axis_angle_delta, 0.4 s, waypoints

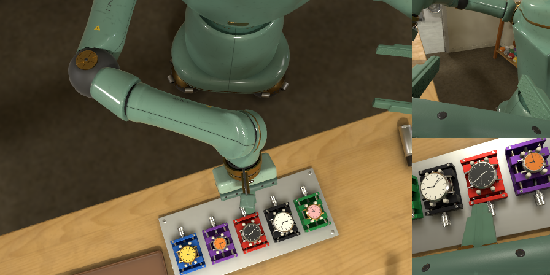R 695 31 837, 51 20 -84, 35 -94 0, 0. L 438 265 947, -13 -98 -16, -98 15 -13, 110. Camera 754 -56 1640, -24 -1 -97, -7 100 0

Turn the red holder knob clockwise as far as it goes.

right position: 1.0 -2.6 -0.5; rotation: -0.44 0.27 -0.86 0.4; gripper: 0.0
left position: 0.0 0.0 0.0
